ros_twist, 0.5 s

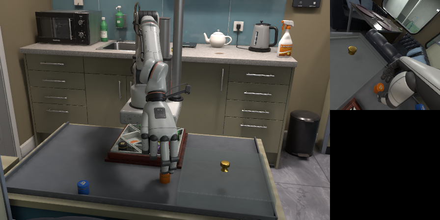R 781 220 855, -1 0 -100, 95 31 -1, 42, tips 22 35 176, 33 98 178, 9 98 178, -14 57 94, -30 55 85. Base. Camera 1637 336 1363, -93 -13 -36, -15 99 2

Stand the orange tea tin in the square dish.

twist: {linear: {x: 0.001, y: 0.001, z: -0.010}, angular: {x: -0.01, y: 0.00, z: 0.01}}
gripper: {position: 0.042}
thumb: {thumb_x: 0.000, thumb_y: 0.000, thumb_z: 0.000}
index: {index_x: 0.000, index_y: 0.000, index_z: 0.000}
middle: {middle_x: 0.000, middle_y: 0.000, middle_z: 0.000}
ring: {ring_x: 0.000, ring_y: 0.000, ring_z: 0.000}
little: {little_x: 0.000, little_y: 0.000, little_z: 0.000}
cmd_vel: {linear: {x: 0.000, y: 0.000}, angular: {z: 0.000}}
